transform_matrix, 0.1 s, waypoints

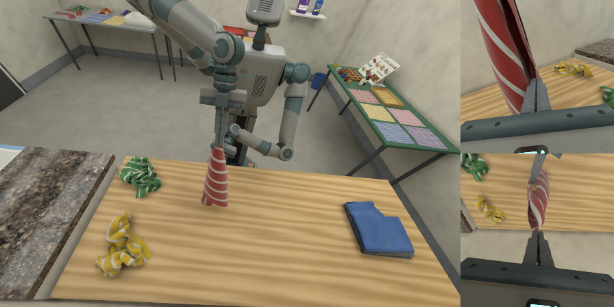R 631 -130 1342, 37 1 -93, 8 100 4, 3. L 565 -160 1046, 90 -34 -27, -35 -94 -1, 2. Base. Camera 1011 -113 1752, -63 4 -77, -6 99 11
right matrix: -0.924 0.084 0.373 0.631 0.092 0.996 0.006 -0.130 -0.371 0.040 -0.928 1.342; gripper: 0.003
left matrix: 0.248 -0.352 0.902 0.565 -0.105 -0.936 -0.336 -0.160 0.963 -0.011 -0.269 1.046; gripper: 0.002
base: 0.000 0.000 0.000

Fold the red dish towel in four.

right matrix: -0.921 0.082 0.380 0.658 0.091 0.996 0.007 -0.127 -0.378 0.041 -0.925 1.342; gripper: 0.006
left matrix: 0.271 -0.411 0.871 0.561 -0.205 -0.908 -0.364 -0.156 0.941 -0.080 -0.330 1.068; gripper: 0.000
